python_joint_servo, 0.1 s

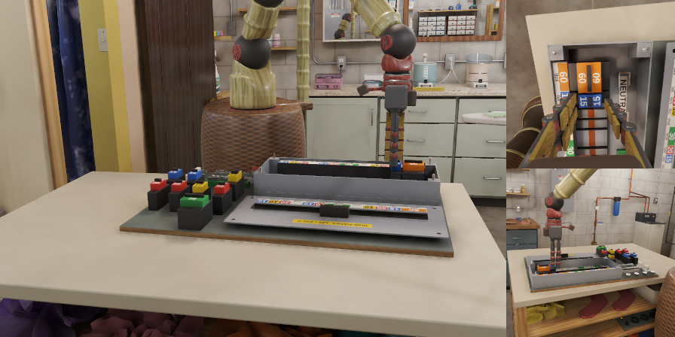R joints -25 30 25 79 0 46 -43, 624 277 101, 0 0 -100, 92 -38 0, 49. Torso joints 277. Camera 1852 -234 410, -96 12 -25, 13 99 -3
arm.servo_j([-0.435, 0.520, 0.437, 1.372, 0.000, 0.804, -0.742])
arm.gripper.move(0.049)
torso.move(0.277)

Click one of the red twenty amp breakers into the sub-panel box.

arm.servo_j([-0.401, 0.482, 0.430, 1.393, 0.000, 0.830, -0.777])
arm.gripper.move(0.052)
